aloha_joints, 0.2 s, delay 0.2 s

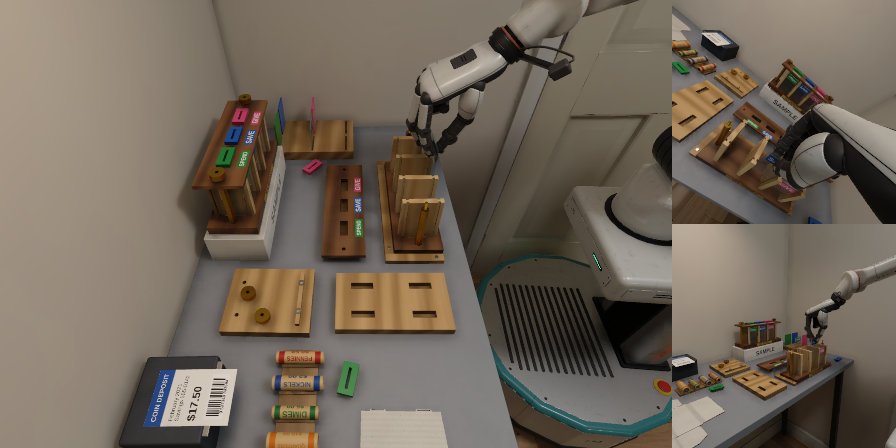R joints 2 -13 121 -2 37 -23, 568 16 176, 6 -2 -100, 99 10 6, 0, tips 22 55 176, 33 75 177, 9 75 178, -14 60 81, -30 55 76. Torso joints 377. Base. Camera 691 652 620, 9 -67 -73, -99 -10 -3
[0.037, -0.222, 2.112, -0.033, 0.640, -0.401, 0.00, 0.022, 0.055, 0.176, 0.033, 0.075, 0.177, 0.009, 0.075, 0.178, -0.014, 0.060, 0.081, -0.030, 0.055, 0.076, 0.377, 0.000, 0.000, 0.000]

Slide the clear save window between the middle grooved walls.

[0.038, -0.182, 2.199, 0.047, 0.492, -0.407, 0.00, 0.024, 0.077, 0.168, 0.031, 0.066, 0.174, 0.008, 0.063, 0.172, -0.014, 0.060, 0.080, -0.029, 0.055, 0.076, 0.377, 0.000, 0.000, 0.000]
